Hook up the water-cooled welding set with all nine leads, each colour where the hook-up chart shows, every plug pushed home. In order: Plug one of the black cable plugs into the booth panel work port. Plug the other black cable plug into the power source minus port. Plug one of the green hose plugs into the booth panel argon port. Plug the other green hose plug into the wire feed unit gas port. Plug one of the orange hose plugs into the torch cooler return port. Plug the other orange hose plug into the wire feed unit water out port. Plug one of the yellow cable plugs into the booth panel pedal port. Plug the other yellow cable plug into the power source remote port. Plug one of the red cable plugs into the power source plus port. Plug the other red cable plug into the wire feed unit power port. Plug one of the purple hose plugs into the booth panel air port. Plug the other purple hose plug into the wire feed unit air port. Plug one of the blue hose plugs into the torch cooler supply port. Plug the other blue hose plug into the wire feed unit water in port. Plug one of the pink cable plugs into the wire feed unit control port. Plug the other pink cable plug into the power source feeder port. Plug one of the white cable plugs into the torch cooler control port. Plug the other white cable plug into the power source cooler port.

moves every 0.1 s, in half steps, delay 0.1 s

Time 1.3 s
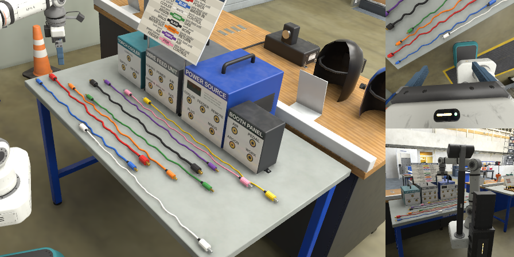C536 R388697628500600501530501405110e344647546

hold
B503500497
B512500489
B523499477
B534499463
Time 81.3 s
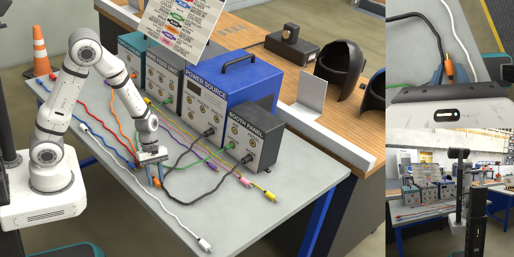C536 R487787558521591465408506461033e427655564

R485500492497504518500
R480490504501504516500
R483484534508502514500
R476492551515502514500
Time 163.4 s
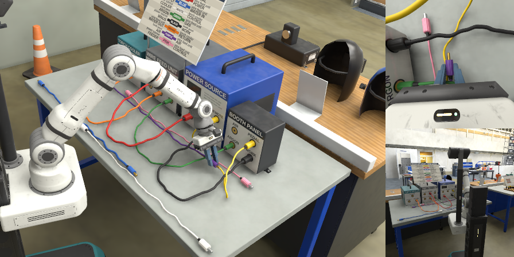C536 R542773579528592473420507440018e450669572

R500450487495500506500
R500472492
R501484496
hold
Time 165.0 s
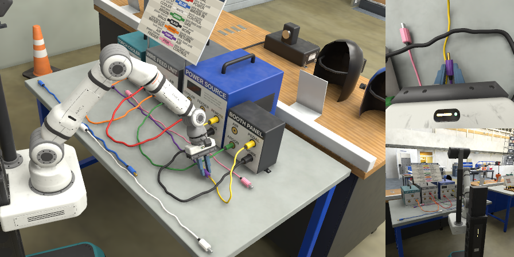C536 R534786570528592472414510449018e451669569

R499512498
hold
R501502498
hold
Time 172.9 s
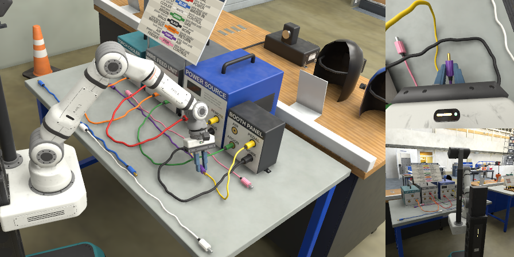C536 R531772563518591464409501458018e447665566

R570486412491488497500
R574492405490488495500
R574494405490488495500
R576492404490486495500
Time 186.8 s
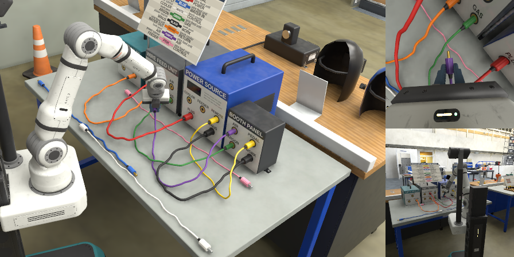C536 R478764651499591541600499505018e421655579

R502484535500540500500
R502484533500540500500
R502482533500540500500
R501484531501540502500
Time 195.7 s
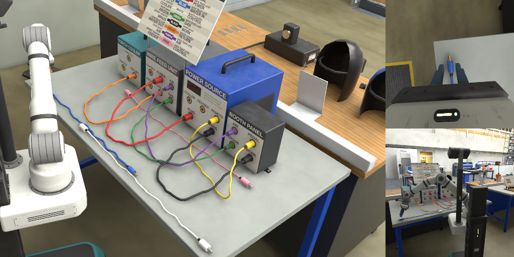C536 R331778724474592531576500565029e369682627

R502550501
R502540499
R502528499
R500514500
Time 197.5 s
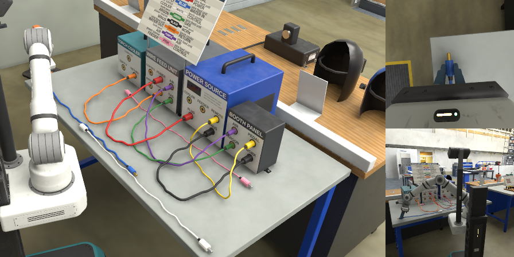C536 R332778724474592531576500565018e370682627

R530440508500516500500
R548464515498526501500
R562482519498534501500
R571492520500538500500
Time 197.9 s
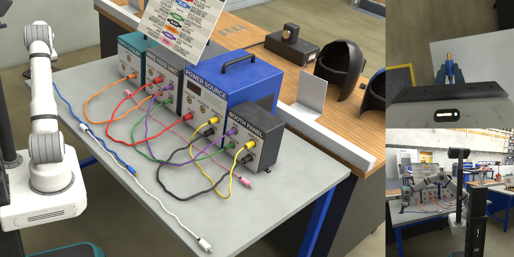C536 R339770726478592533584501554018e373678624

R573494520499538498500
R575494519499540498500
R575496519499540498500
R574494517500540500500
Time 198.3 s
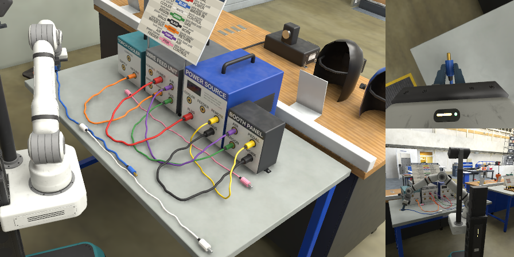C536 R356769731489592538597501526018e377677624

R574494517500540500500
R575494519500540500500
R575496519500540500500
R574494517500540500500
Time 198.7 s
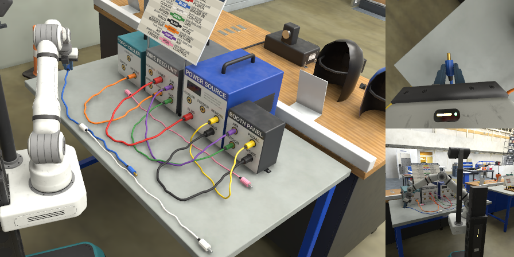C536 R369768734498592540600501502018e381678626

R574494517499540498500
R574494515499540498500
R574496517500540500500
R574494515500540500500
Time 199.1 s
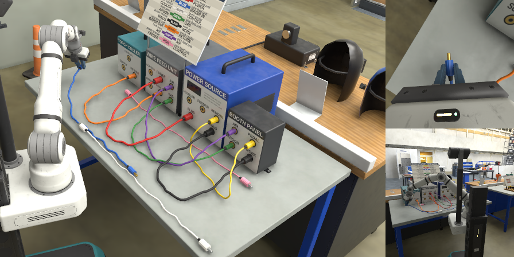C536 R386767738511592538595501470018e385681628

R574492515500540500500
R572494516500540500500
R572494518500540500500
R572494516499538498500
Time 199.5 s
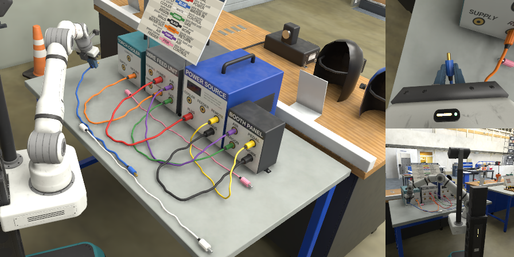C536 R399766741519592534585502448018e390686632

R572496516499538498500
R565506514500534500500
R555518517500528500500
R541534517500516500500
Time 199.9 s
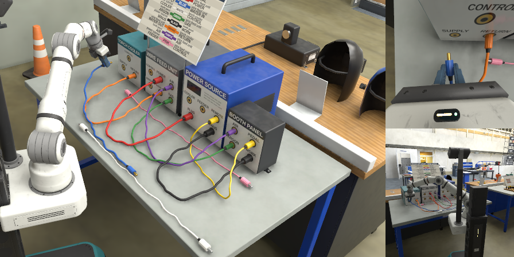C536 R414767744527592527568501427018e394693638

R526544517
R516542512500502500500
R511528507
R506512505
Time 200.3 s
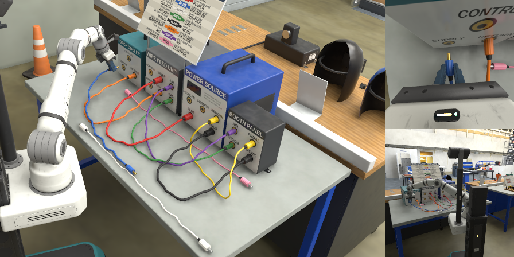C536 R418775747528592526566501425018e396700641

R501504502502500499500
hold
hold
hold
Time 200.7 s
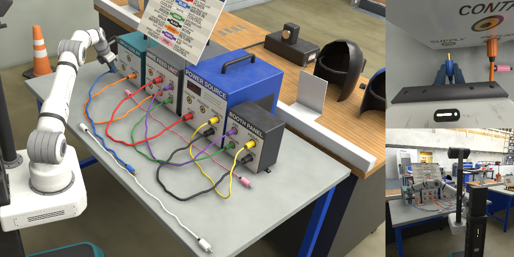C536 R418775747529592527566501425018e396700641

R510498505
R517496509
R521498513
R517498514
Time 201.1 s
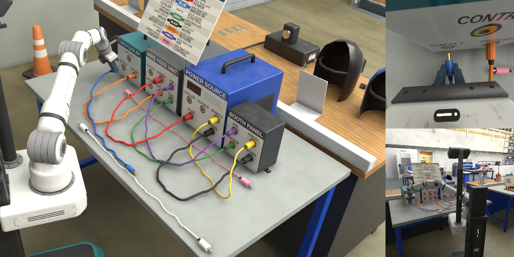C536 R421775749529592526566501425018e397702643

R515498514
R516500512
R511500509
hold
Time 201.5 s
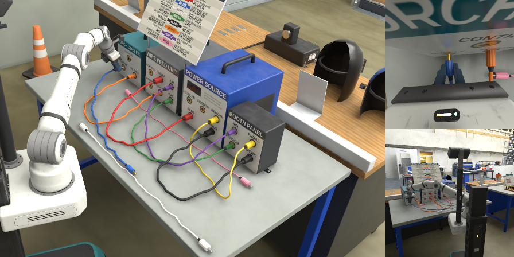C536 R424775751529592526566501425018e399706644

hold
hold
R514500512
R525500522
R528500525
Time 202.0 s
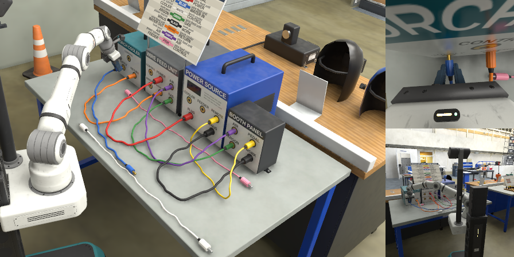C536 R425775752528592526566501425018e400710646

R525500522
R525500522503498497500
R520500517
R508498506
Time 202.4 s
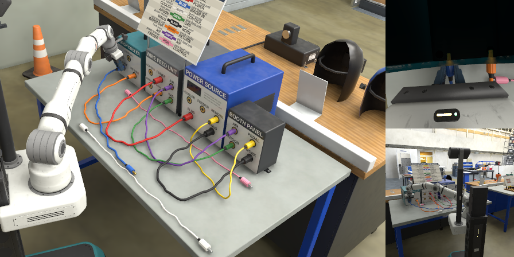C536 R426775753527593524566500425019e400714647

R499498498
R497498497
hold
R497498497
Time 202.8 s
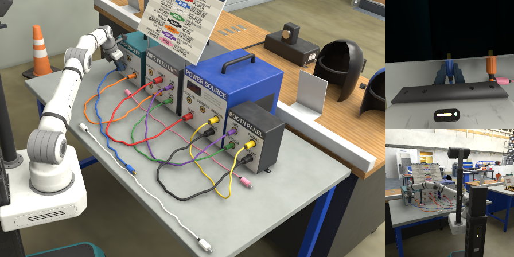C536 R426775753528592526566501425018e400710646

hold
hold
R497498497500500500530
hold
hold
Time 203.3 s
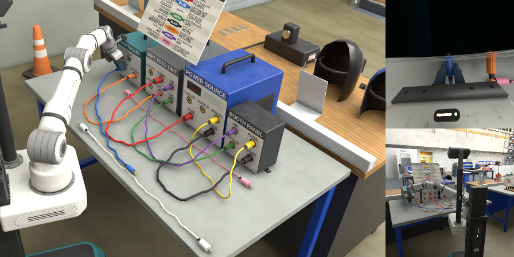C536 R426775753528592526566501425026e400709646

hold
hold
hold
R498492499
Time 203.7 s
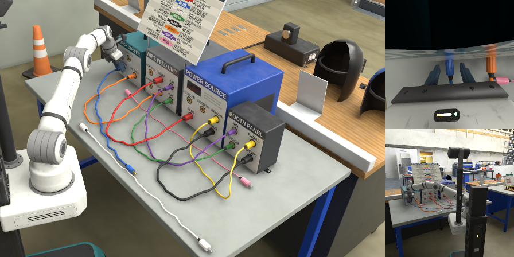C536 R426775753529592526566501425048e400709646

R495482497
R491462490500502500500
R485444479
R489438464500508500500
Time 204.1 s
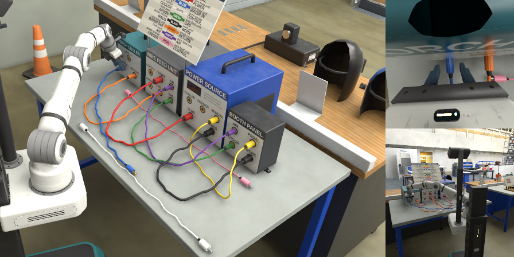C536 R424768751529592526566501425048e399704643

R499452440500516500500
R511472417500526500500
R521488397500534500500
R527498388500538500500
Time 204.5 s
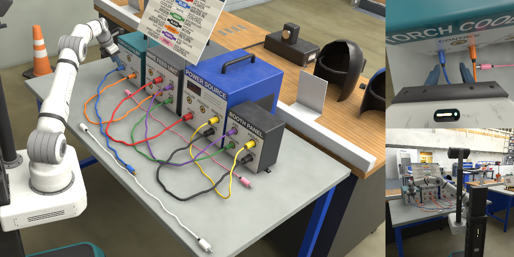C536 R425762739532592523555501417048e398686633

R528504385498540499500
R528504385498540499500
R528502385498540501500
R527502383498540501500
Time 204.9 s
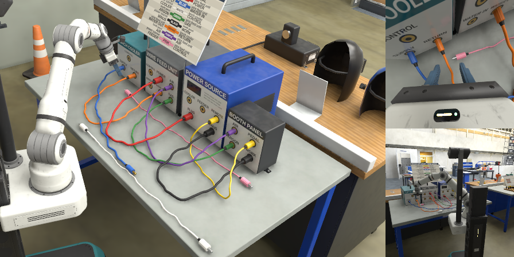C536 R431762713537592512527501404048e398673620

R527502383498540501500
R525504384500540500500
R527504383500540500500
R527502383498542501500
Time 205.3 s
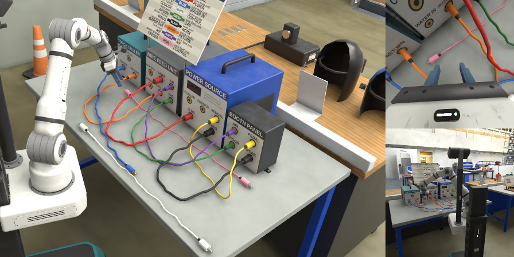C536 R436763692539592503503502400048e400664608

R526502386498542501500
R526502386498540501500
R525504384498540501500
R525504384498540501500
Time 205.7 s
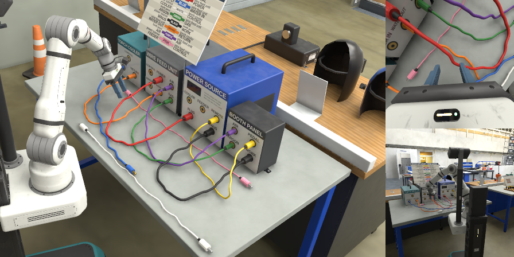C536 R442764665537592490472501404048e401657596

R526502386498540501500
R526502386498540501500
R525502384500540500500
R524502384499540498500
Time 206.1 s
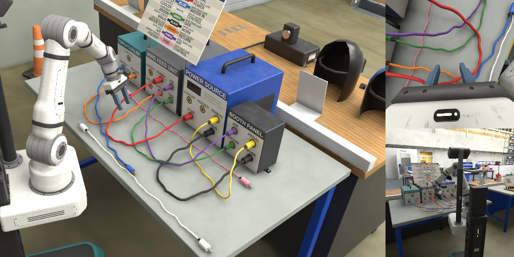C536 R447765642532592480446501416048e402653585

R524502384498540499500
R524502386498540501500
R524504386498540501500
R524502384500540500500
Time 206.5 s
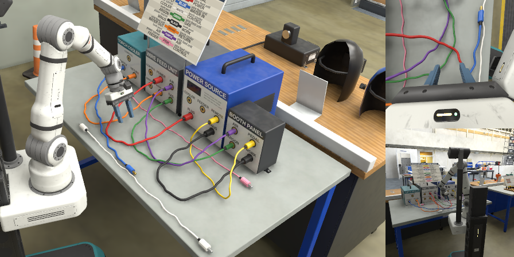C536 R452765618526592472425501434048e402650574

R524502386498538501500
R524502386498538501500
R524502386498540499500
R523502389499540498500
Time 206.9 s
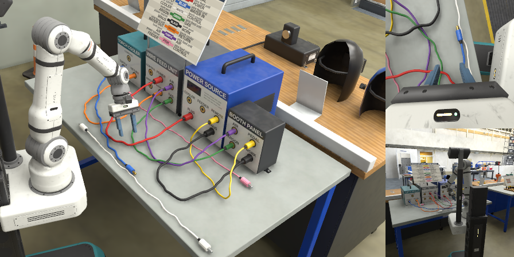C536 R457766595517592465410500457048e401648565

R522502393499538498500
R519502411500530500500
R514500437498522501500
R510498466498512499500
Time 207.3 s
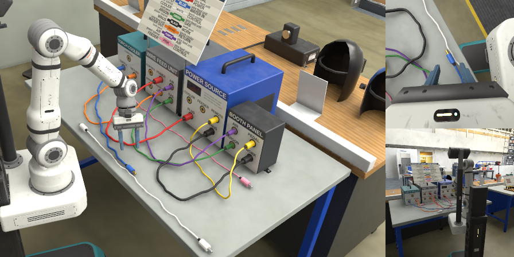C536 R460766576508593463402500478048e400647560

R506498486498506499500
R503500495
hold
hold
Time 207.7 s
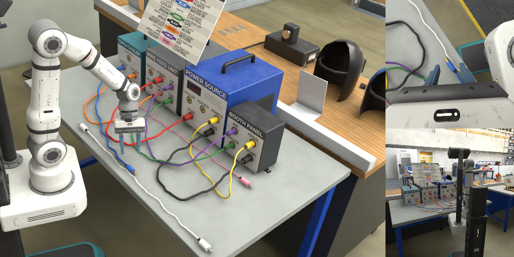C536 R461766574508592462402500481048e400647560

hold
R500508500501494502482
R500516500499486504500
R498528501498476509500
